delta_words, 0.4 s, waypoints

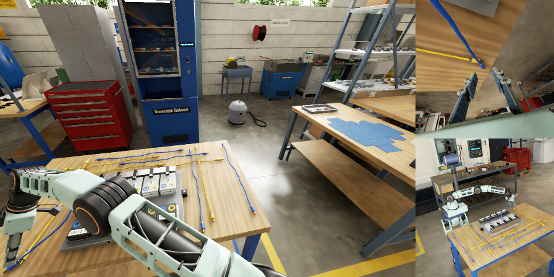R -640 595 227, -40 85 -36, 66 0 -75, 44. Base. Head -12 33. Camera 670, 0 55 83, 100 0 0

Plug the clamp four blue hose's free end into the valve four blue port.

R left 6 down 7 cw 2 tipleft 1 B500500500
